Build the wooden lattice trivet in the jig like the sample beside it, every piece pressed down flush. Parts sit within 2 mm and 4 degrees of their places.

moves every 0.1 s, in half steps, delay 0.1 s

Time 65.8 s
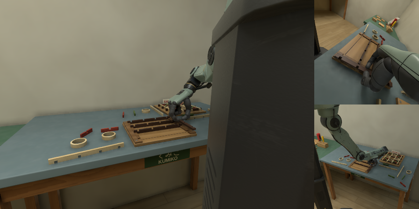C513 R529563435503599487407498464003t522539629i524569632m508553578r487551569e554490374

hold
hold
R501500502
hold
Rt501503499i501496498
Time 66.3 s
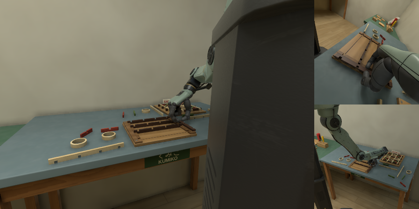C513 R529564435503599487407498464003t522539629i524569632m508553578r487551569e554489374

Rt500501499i500499499
Rt500499500i500501500
hold
Rt500499500i500502500
Rt500496500i499506499m500499505r500499504
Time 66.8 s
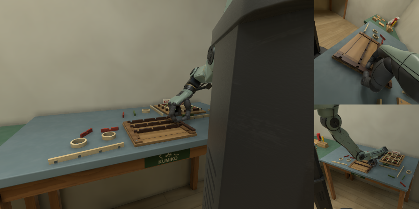C513 R529564435503599487407498464003t523539629i524569631m508553578r487551569e554489374

Rt500493501i499509499m500500507r500499506
Rt500495500m500500507r500499507
Rt500499500i500503500m500500506r500499506
Rm500500504
R500498500m500500503r500499502
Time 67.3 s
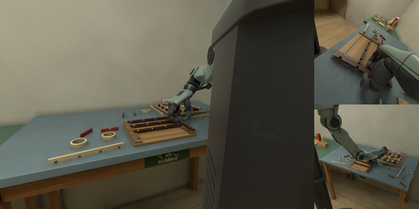C513 R529564435503599487407498464013t522533629i523578631m508553586r487549577e554489374

R500488500t500501500
R500478500r500500501
R500468500
R500462500
R500462500
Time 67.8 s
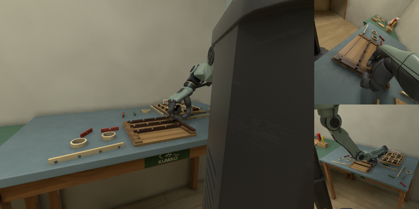C513 R529559435503599487407498464012t522535629i524578631m508553589r487548580e554490373

R500468500
R500482500
R500494500
hold
hold
